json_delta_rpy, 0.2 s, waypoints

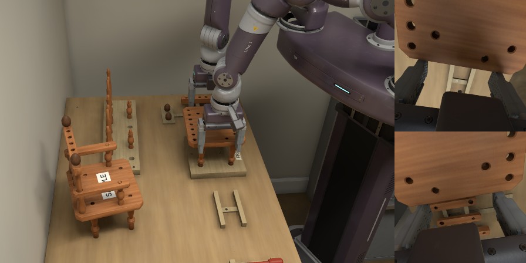R 281 -281 130, 0 -2 -100, 91 -41 1, 90. L 362 -100 129, 1 1 -100, -91 41 0, 90. Base. Camera 970 667 925, -45 -65 -61, -84 53 6

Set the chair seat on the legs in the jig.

{"right": {"position": {"x": 3.4, "y": 4.6, "z": -6.0}, "rotation": {"roll": 1.1, "pitch": -0.5, "yaw": -0.4}, "grip": 0.95}, "left": {"position": {"x": -1.8, "y": -7.3, "z": -3.9}, "rotation": {"roll": -1.3, "pitch": -0.3, "yaw": -0.6}}}
